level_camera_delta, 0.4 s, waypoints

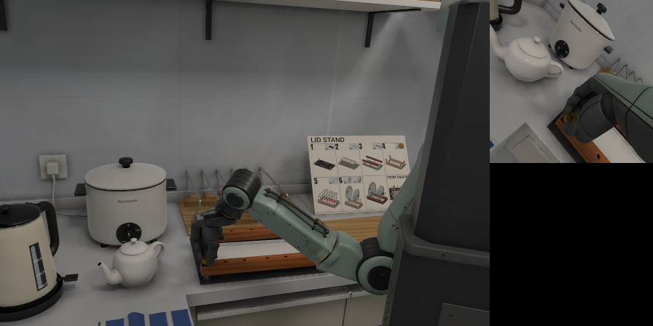R -74 548 916, -1 100 0, -52 0 85, 16, tips 18 40 148, 31 71 149, 9 78 150, -13 52 67. Base. Camera 619, 1 30 95, 100 -5 0

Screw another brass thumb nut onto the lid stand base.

R504500504500501499503t500498500i500502500m500501500r500500500 B500500500
